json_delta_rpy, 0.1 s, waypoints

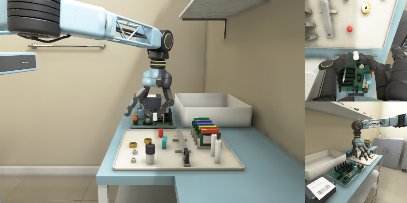R 726 109 79, -5 -1 -100, -99 -12 5, 12, tips 0 -19 175, 30 106 170, 0 16 177, -30 105 171. Camera 830 -856 321, -12 97 -20, 99 12 0

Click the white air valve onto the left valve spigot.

{"arm": {"position": {"x": -24.0, "y": 56.1, "z": 28.7}, "rotation": {"roll": 0.4, "pitch": -0.4, "yaw": 0.0}, "grip": 0.00, "thumb": {"thumb_x": 0.0, "thumb_y": 11.4, "thumb_z": -4.7}, "index": {"index_x": 0.0, "index_y": -9.2, "index_z": 4.8}, "middle": {"middle_x": 0.0, "middle_y": -18.9, "middle_z": -8.1}, "ring": {"ring_x": 0.0, "ring_y": -7.6, "ring_z": 4.0}}}
